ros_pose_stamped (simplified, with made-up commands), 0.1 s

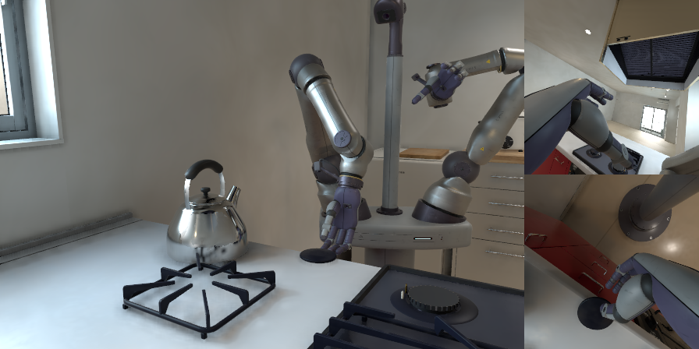R 458 -220 16, 78 -37 -50, -48 16 -86, 30, tips 16 28 137, 25 75 138, 5 75 138, -14 75 134. L 227 60 393, 77 -57 -28, -59 -49 -64, 106, tips 17 12 136, 28 -115 137, 6 -116 138, -18 -116 134. Camera 1460 -223 361, -97 -15 -17, -15 99 -2
right_pose: {position: {x: 0.4581, y: -0.2202, z: 0.0160}, orientation: {x: -0.488, y: 0.717, z: -0.428, w: 0.254}}
right_gripper: {position: 0.0302}
right_thumb: {thumb_x: 0.0159, thumb_y: 0.0280, thumb_z: 0.1370}
right_index: {index_x: 0.0246, index_y: 0.0748, index_z: 0.1379}
right_middle: {middle_x: 0.0055, middle_y: 0.0747, middle_z: 0.1377}
right_ring: {ring_x: -0.0139, ring_y: 0.0751, ring_z: 0.1342}
left_pose: {position: {x: 0.2266, y: 0.0602, z: 0.3929}, orientation: {x: -0.619, y: 0.506, z: -0.600, w: 0.028}}
left_gripper: {position: 0.1056}
left_thumb: {thumb_x: 0.0165, thumb_y: 0.0121, thumb_z: 0.1358}
left_index: {index_x: 0.0284, index_y: -0.1149, index_z: 0.1373}
left_middle: {middle_x: 0.0055, middle_y: -0.1156, middle_z: 0.1378}
left_ring: {ring_x: -0.0176, ring_y: -0.1161, ring_z: 0.1338}

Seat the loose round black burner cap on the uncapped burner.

right_pose: {position: {x: 0.4792, y: -0.2289, z: 0.0054}, orientation: {x: -0.449, y: 0.715, z: -0.451, w: 0.291}}
right_gripper: {position: 0.0306}
right_thumb: {thumb_x: 0.0159, thumb_y: 0.0284, thumb_z: 0.1372}
right_index: {index_x: 0.0246, index_y: 0.0745, index_z: 0.1372}
right_middle: {middle_x: 0.0055, middle_y: 0.0748, middle_z: 0.1378}
left_pose: {position: {x: 0.2268, y: 0.0603, z: 0.3929}, orientation: {x: -0.619, y: 0.506, z: -0.600, w: 0.029}}
